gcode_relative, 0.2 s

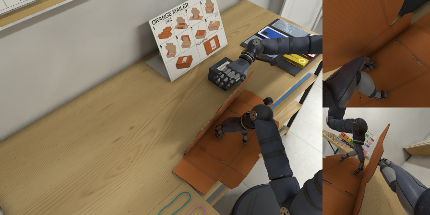R 461 -158 949, 14 58 -80, 18 78 60, 29, tips 55 105 73, 27 144 96, 4 153 102, -18 145 97, -40 120 88. L 379 13 875, -16 4 -99, -97 20 16, 84, tips 15 3 124, 21 -97 125, 4 -96 125, -12 -97 122, -28 -97 106. Base. Camera 327 741 1855, 29 -58 -76, -89 -45 0

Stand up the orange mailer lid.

T1 G91 G1 X16.8 Y-3.8 Z-4.3 A0.0 B0.0 C0.0 S29.4
T2 G91 G1 X0.0 Y0.0 Z0.0 A0.0 B0.0 C0.0 S85.6
